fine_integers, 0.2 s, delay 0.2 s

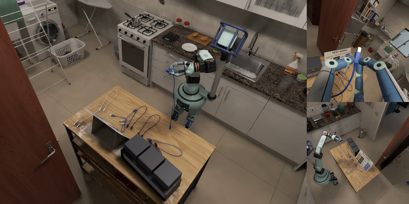R 521 65 701, 58 -77 -26, -79 -61 6, 7, tips 0 -16 146, 6 6 146, -4 7 143. Base. Camera 1502 632 1574, -57 -40 -72, -62 78 6
52105,6461,70091,19258,-8915,14260,654,0,-1646,14644,634,621,14594,-434,729,14297,0,0,0

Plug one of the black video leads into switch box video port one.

52105,6491,70110,19259,-8914,14269,0,100,17,13798,-1177,-568,13284,798,-346,13380,-1,23,0
